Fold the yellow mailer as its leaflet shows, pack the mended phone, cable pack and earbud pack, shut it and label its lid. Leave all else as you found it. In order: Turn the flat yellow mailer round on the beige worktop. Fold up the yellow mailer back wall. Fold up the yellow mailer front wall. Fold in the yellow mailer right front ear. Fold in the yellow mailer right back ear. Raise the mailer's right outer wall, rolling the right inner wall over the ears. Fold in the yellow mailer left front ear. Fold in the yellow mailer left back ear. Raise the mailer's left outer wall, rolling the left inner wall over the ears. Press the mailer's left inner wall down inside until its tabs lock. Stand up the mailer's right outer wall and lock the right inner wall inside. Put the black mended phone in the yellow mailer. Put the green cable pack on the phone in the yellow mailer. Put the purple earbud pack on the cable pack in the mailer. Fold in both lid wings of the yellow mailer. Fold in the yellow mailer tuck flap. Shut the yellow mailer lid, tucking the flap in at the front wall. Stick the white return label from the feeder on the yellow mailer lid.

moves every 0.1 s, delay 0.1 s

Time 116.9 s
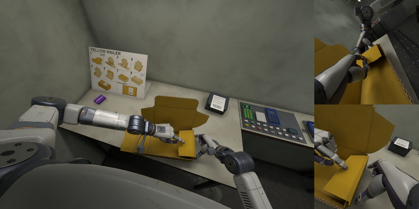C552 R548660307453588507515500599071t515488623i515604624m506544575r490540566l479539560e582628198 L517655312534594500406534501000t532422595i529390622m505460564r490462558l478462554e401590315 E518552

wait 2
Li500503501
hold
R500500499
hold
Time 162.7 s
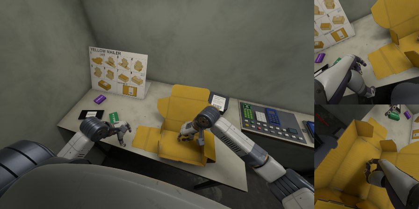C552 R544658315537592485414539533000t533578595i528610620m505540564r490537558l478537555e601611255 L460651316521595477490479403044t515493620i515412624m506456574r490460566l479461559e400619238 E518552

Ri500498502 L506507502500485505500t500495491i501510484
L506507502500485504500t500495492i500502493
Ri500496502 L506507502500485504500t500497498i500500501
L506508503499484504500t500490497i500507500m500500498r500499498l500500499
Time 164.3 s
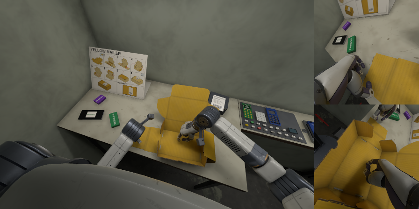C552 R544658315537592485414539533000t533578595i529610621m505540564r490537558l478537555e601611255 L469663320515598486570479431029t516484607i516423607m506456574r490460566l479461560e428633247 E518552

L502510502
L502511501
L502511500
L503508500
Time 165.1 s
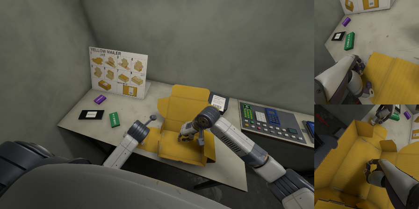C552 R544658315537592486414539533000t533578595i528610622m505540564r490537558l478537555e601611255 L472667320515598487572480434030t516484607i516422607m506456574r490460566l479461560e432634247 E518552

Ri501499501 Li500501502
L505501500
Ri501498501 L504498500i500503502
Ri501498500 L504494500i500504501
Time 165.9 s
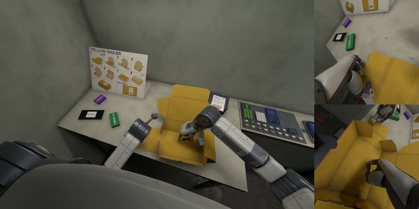C552 R545658315537592486414539533000t533578595i529608622m505540564r490537558l478537555e602611255 L473661320516598485571478433031t516484607i515419609m506456574r490460566l479461560e433634248 E518552

Ri500500499 L503485499494510488500i501508498e483498510
L501486499492514485500e475496511
Ri500500499 L500487499492516483500i501507498e478495507
L500489498493518482500
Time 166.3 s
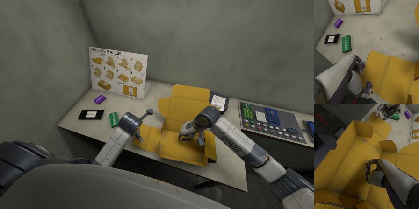C552 R545658314537592485414540533000t533578595i529607622m505540564r490537558l478537555e602611255 L474656319528593475557463427029t516484607i516423608m506456574r490460566l479461560e428633251 E518552

L500490498495518482500
Ri500501500 L500491498497519481500
Ri501502500 L500492498498520481500i500502500
Ri501503500 L499494498500521481500i500501500
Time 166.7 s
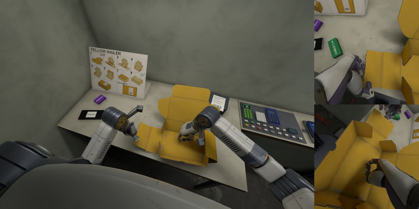C552 R545658314537592485415540533000t533578595i528606621m505540564r490537558l478537555e601611255 L473651317543580458521446419028t516484607i517426606m506456574r490460566l479461560e419631250 E518552

Ri501502500 L499495499502520481500i500500501
Ri500503500 L500496498505519481500i500499501
L501496498507518481500
Ri500504500 L501497498510517481500i500498501
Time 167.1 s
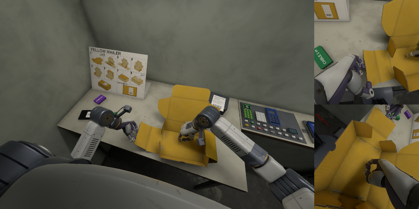C552 R545658315537592485415540533000t533578595i529605622m505540564r490537558l478537555e602611255 L473649317550571450485450415028t516484607i516425607m506456574r490460566l479461560e413628247 E518552

L502498498512515481500
Ri501506499 L504498497515513482500i500498501
Ri501508498 L507497498517509485500
Ri501507498 L511495497520503488500i500499501
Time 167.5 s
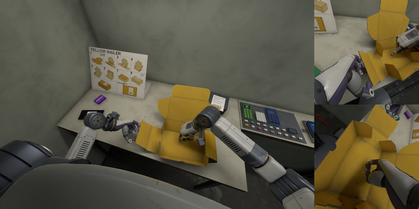C552 R545658315537592485414540533000t533578595i529606623m505540564r490537558l478537555e601611255 L474648316557567452462471412029t516484607i516423607m506456574r490460566l479461560e412627242 E518552

Ri501510496 L516494496522496492500i500499501
Ri501509496 L515494496519493495500e516495462
Ri501510495 L509496498510496498500
hold
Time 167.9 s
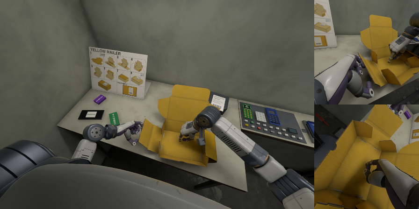C552 R545658315537592486414540533000t533578595i528608623m505540564r490537558l478537555e601611256 L479646315565571474464500407030t516484607i516422608m506456574r490460566l479461560e417625228 E518552

Ri501507497 L500501502500500500500i500500499
Ri501509496
hold
Ri501511495
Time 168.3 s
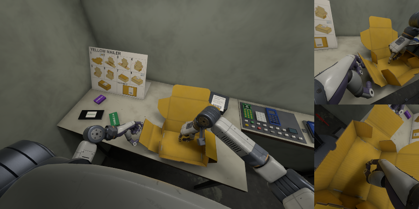C552 R545658315537592485415540533000t533578595i529607622m505540564r490537558l478537555e601611255 L479646315566571475464500407030t516484607i516422607m506456574r490460566l479461560e417625227 E518552

Ri501511495 Lt501502504i499497506
Lt503509512i498489514
Lt500518516i499479516
Ri501511496 Lt497524512i500477509
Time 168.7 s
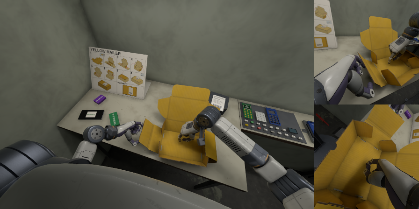C552 R545658315537592485415540533000t533578595i529608621m505540564r490537558l478537555e601611255 L479646315566571474464500407044t518492618i513410621m506456574r490460566l479461560e417625227 E518552

Lt499519505
Lt500511500i502493499
Ri501512495 Lt500504499i502496499
hold
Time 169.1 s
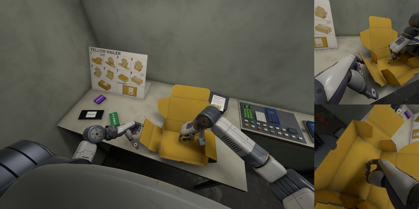C552 R545658315537592485415540533000t533578595i529608622m505540564r490537558l478537555e601611255 L479646315565571474464500407071t516511623i515396624m506456574r490460566l479461560e417625227 E518552

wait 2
Ri501512494
Li502499499
Ri501513494 Li502500500
Ri501512495 Li502501500
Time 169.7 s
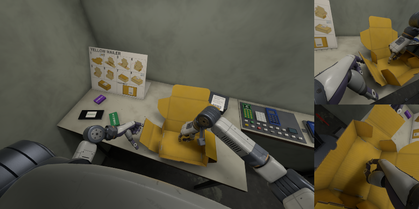C552 R545658315537592485415540533000t533578595i529609621m505540564r490537558l478537555e601611255 L479646315565571474464500407072t515512623i516395623m506456574r490460566l479461560e417625227 E518552

Li501503501e487495502
Li501505502e468488507
Ri501512495 Li500506502e455482513
Ri501512495 Li500507502e452479516
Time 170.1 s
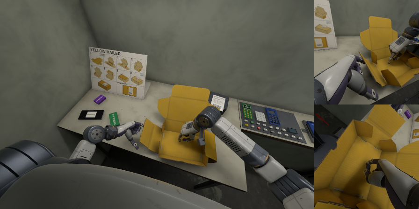C552 R545658315537592485415540533000t533578595i529609621m505540564r490537558l478537555e601611255 L479646315565571474464500407070t515512623i516398624m506456574r490460566l479461560e411623229 E518552

Li500506502e454476519
Ri501513494 Li500505501e458475522
Ri501512494 Li500504501e461474524
Ri501510495 Le464473527
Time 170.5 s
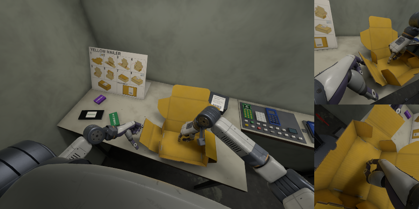C552 R545658315537592485414540533000t533578595i529614620m505540564r490537558l478537555e601611255 L479646315565571474464500407067t515512623i516405626m506456574r490460566l479461560e389611239 E518552

Le468472528
Ri501507497 Le472472529
Ri501506497 Le475472530
Ri501503498 Li501500500e479474530
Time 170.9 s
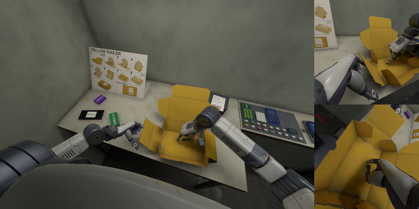C552 R545658314537592485415540533000t533578595i530620617m505540564r490537558l478537555e601611255 L479646315565571474464500407067t515512623i515406626m506456574r490460566l479461560e380602248 E518552

Ri500499500 Le483476528
Ri500498501 Li501499500e487478526
Ri500497501 Li500499500e489479525
Ri500496501 L500500500i500498500e492481522
